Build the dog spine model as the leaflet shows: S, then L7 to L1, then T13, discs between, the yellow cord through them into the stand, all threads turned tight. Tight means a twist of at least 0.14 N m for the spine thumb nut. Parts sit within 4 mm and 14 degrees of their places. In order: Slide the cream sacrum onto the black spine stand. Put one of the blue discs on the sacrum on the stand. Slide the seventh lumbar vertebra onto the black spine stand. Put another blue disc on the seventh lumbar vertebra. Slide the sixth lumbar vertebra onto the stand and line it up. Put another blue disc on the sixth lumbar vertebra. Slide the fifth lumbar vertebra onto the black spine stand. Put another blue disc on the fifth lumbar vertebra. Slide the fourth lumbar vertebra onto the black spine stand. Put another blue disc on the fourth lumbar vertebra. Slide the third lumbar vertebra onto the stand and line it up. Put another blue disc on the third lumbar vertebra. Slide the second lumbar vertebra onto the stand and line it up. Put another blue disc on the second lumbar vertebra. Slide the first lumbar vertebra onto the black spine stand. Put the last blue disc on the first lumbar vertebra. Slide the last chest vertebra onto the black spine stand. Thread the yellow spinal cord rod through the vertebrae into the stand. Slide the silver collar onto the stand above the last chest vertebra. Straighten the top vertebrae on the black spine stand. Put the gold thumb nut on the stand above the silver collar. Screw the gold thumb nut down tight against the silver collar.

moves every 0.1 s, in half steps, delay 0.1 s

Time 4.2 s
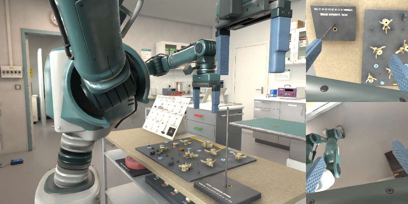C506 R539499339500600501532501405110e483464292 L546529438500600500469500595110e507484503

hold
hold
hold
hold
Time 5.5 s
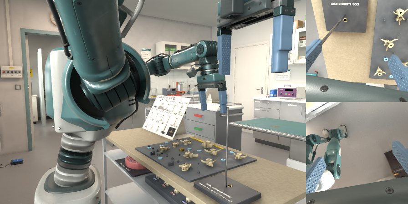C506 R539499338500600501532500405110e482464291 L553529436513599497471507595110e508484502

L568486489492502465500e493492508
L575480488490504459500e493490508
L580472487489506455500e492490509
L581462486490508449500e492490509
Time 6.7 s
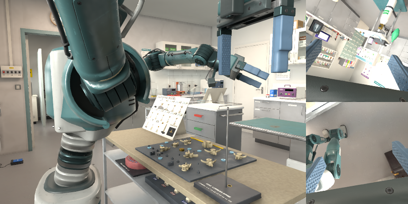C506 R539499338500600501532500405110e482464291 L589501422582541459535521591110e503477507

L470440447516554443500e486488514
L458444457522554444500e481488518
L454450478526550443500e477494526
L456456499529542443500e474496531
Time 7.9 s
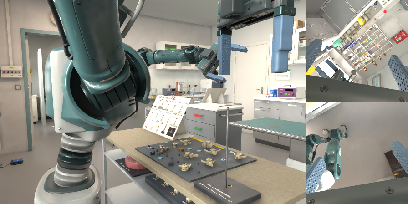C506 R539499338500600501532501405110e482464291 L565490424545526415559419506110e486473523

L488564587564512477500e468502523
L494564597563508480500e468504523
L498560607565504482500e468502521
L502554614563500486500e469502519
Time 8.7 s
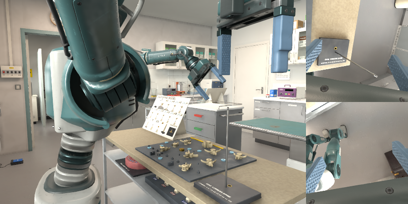C506 R539499338500600501532501405110e482464291 L563514471552577464535442426110e472475532

L499508624551484493500e474504513
L499500617546484494500e476504512
L495494609543484496500e479504509
L492490602539484497500e481504508
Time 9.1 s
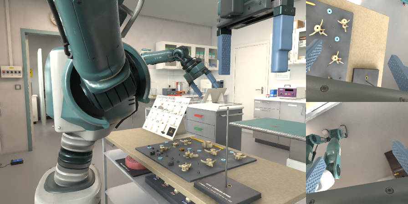C506 R539499338500600501532500405110e482464291 L563515497559581499541469414110e466476535

L490488590536484497500e482504507
L488484581530484496500e484502505
L488484571526484497500e487504506
L489484560523486497500
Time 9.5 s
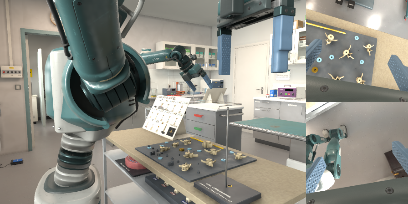C506 R539499338500600501532500405110e482464291 L561512514559577522550487414110e462477537

L490486549519490498500
L490488539514492499500
L493492526510492500500
L497494515
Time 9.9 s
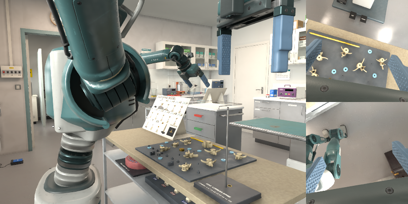C506 R539499338500600501532500405110e482464291 L559509526558572539557499418110e460478538

L498498507503498500500
hold
L500500500
hold
L502500499500500500460
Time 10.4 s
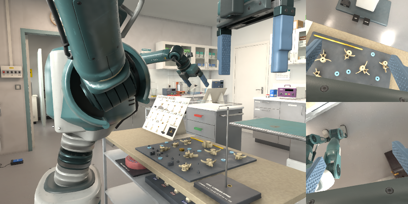C506 R539499338500600501532500405110e482464291 L558509527557571541558500419110e460477538

L505516503500498500460
L512538508500494500460
L520566515501488502460
L526588520501486502460
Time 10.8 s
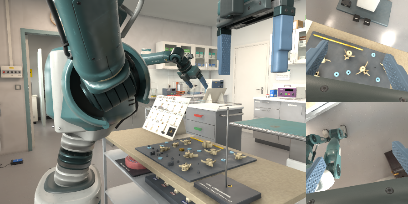C506 R539499338500600501532500405110e482464291 L559511528557571542559500419092e461478538

L529600523500484500464
L530604525502482499500
L532600523502482499500
L532602523500484500500e552534484
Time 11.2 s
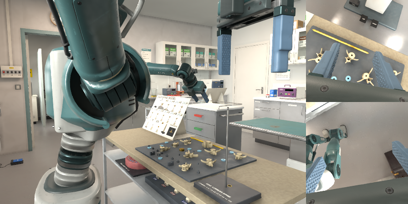C506 R539499338500600501532500405110e482464291 L565532533551571549569501427051e469485537

L530600522499484498500e547532482
L528596522499484498500
L525594518500484500500
L524590517500486500500
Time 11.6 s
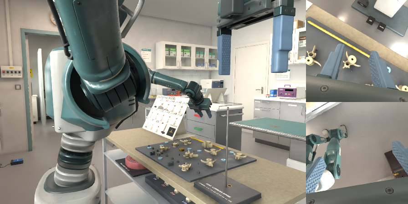C506 R539499338500600501532500405110e482464291 L572553537545571555577500436042e480492533

L518586513500488500500
L514582512500490500500
L511568507502492499500
L505556503502494499500e523528481
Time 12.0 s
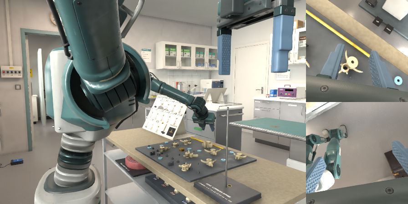C506 R539499338500600501532500405110e482464291 L576572540539571559583501444042e488503528

L500534500
hold
L500500500
hold
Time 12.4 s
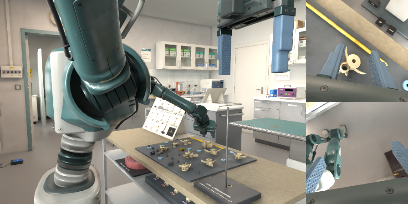C506 R539499338500600501532500405110e482464291 L577580541538570560584501446042e491506526

L500502500500500500497
L500512497
L499526496500498500497
L500530497
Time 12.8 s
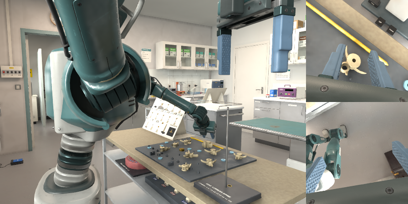C506 R539499338500600501532500405110e482464291 L577581540538570560584501446036e491507526

L499526498500500500497
L498516501
hold
hold
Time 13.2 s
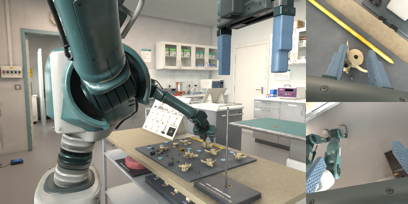C506 R539499338500600501532500405110e482464291 L576586540538570561585501447033e492510524

L500500497500500500497
hold
L500500500500500500497
hold
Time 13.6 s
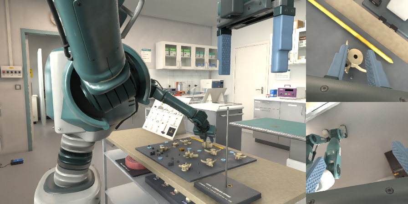C506 R539499338500600501532500405110e482464291 L577586540538570561585501447027e492510524

L500500500500500500497
L500500500
L500500500500500500497
hold
L500500500498500501497
L500482500
L500458500500500500500
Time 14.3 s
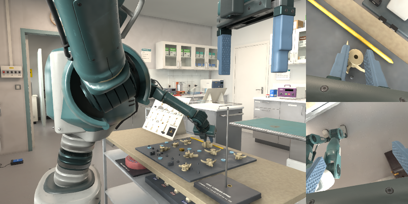C506 R539499338500600501532500405110e482464291 L577586540538570560585501447026e492510524

L499432493502506499500
Re502500499 L498420481500516500500e476450522
L496422470500524500500
L496438460500532500500
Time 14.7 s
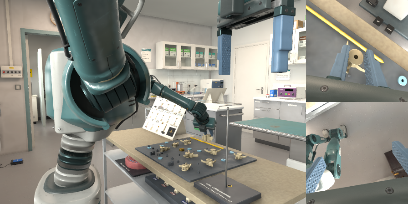C506 R539499338500600501532500405110e482464291 L576574538541570558582501442026e489503528

L497454454500536500500
L497462454500538500500
L497466454500538500500
L495468453500538500500
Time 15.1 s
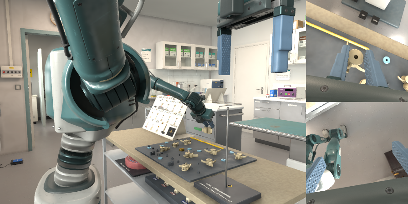C506 R539499338500600501532500405110e483464291 L575563529554570546565501424026e482496533

L497468451500538500500e472476513
L497468451500540500500
L495468453500540500500
L495470453500538500500
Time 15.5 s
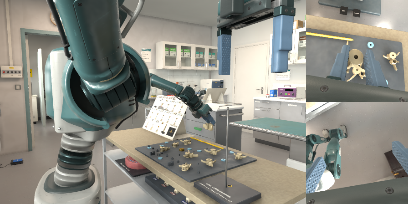C506 R539499338500600501532501405110e483464291 L574556519565570529541501409026e475492536

L494468451500538500500
L494468451500538500500
L494468451500538500500
L495470453498538501500e490480500
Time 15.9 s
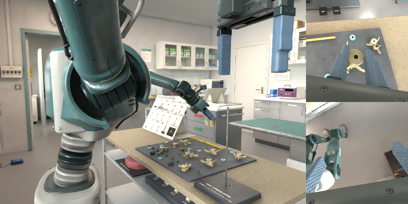C506 R539499338500600501532500405110e483464291 L573549509570570510513501401026e470490537

L495468453498540501500e493476498
L495468453500540500500
L492468452500538500500
L494468451500538500500
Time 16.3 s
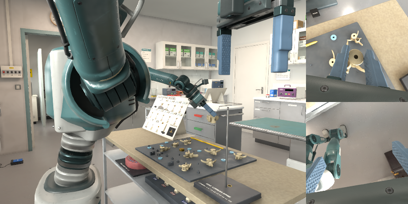C506 R539499338500600501532500405110e483464291 L572542499570571490485501401026e468485538

L494468451500538500500
L494468451502540499500
L492470452500540500500
L492470452500540500500
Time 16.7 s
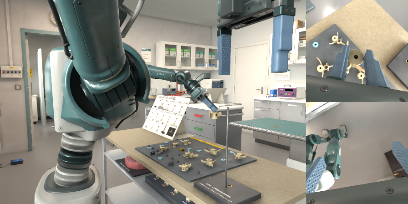C506 R539499338500600501532500405110e483464291 L570536488564571471458501409026e468485537

L492468452500540500500
L492468452500538500500
L492470452500538500500
L492470452500538500500
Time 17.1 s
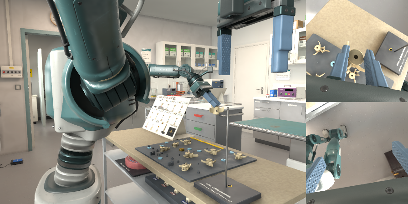C506 R539499338500600501532500405110e483464291 L569530479555571456437500423026e472487536

L494468454500540500500
L492468452500540500500
L492468452502538499500
L492468452502538499500e540490473
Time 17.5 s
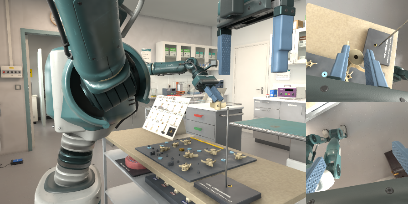C506 R539499338500600501532500405110e483464291 L567522468537571441415500447026e478488533

L492470452500538500500
L494470454500538500500
L495472453500538500500
L494474451500538500500
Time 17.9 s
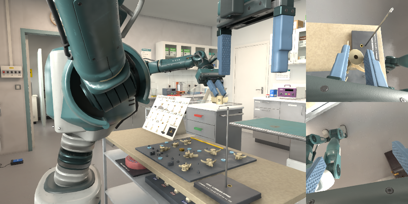C506 R539499338500600501532500405110e483464291 L565516458520571433404501472026e487486527

L496480450500538500500
L500484449500538500500
L504494448501538502500
L507502448501538502500
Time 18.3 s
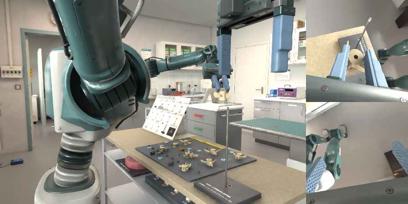C506 R539499338500600501532500405110e483464291 L565511449502571430400500497026e497486517

L508504455500532500500
L505502468499522498500
L502500483500512500500
L501500494
